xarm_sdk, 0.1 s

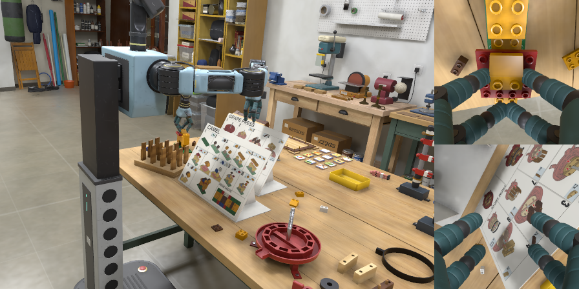R 534 -153 1100, 0 0 -100, 84 54 0, 46, tips 19 -31 131, 19 31 132, -19 31 131, -19 -31 131. L 503 385 896, 3 13 -99, -98 22 0, 25, tips 18 20 131, 19 -21 131, -19 -5 126, -19 5 126. Base. Camera -539 -1312 1501, 58 75 -33, 81 -59 7
right.set_servo_cartesian([533.9, -153.2, 1100.0, -179.9, 0.2, 123.0])
right.set_gripper_position(348)
right.move_thumb(18.9, -30.8, 131.0)
right.move_index(18.6, 31.1, 131.5)
right.move_middle(-18.6, 30.8, 131.2)
right.move_ring(-18.6, -30.7, 130.7)
left.set_servo_cartesian([503.2, 385.4, 896.0, 179.9, 7.8, -102.7])
left.set_gripper_position(189)
left.move_thumb(18.5, 20.0, 130.8)
left.move_index(18.6, -21.1, 130.6)
left.move_middle(-18.6, -5.4, 126.0)
left.move_ring(-18.6, 5.1, 126.1)
base.move(0.0, 0.0, 0.0)

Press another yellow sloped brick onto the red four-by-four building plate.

right.set_servo_cartesian([533.9, -153.1, 1100.0, -179.8, 0.2, 123.0])
right.set_gripper_position(344)
right.move_thumb(18.9, -30.6, 131.0)
right.move_index(18.6, 31.6, 131.5)
right.move_middle(-18.6, 31.1, 131.2)
right.move_ring(-18.6, -30.4, 130.6)
left.set_servo_cartesian([503.3, 385.3, 890.2, 179.9, 7.8, -102.8])
left.set_gripper_position(76)
left.move_thumb(18.5, -2.1, 122.2)
left.move_index(18.6, 14.8, 111.3)
left.move_middle(-18.6, 10.6, 116.0)
left.move_ring(-18.6, -11.0, 116.1)
